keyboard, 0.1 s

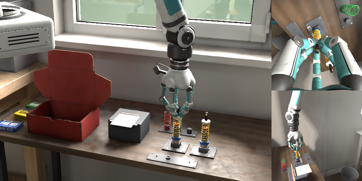R 141 524 1190, 0 100 -1, 98 -1 -20, 18, tips 0 -17 147, 16 -5 147, 10 14 147, -10 14 147, -17 -5 147. Base. Camera 661, 0 36 93, 100 -1 0

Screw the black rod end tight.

> q11
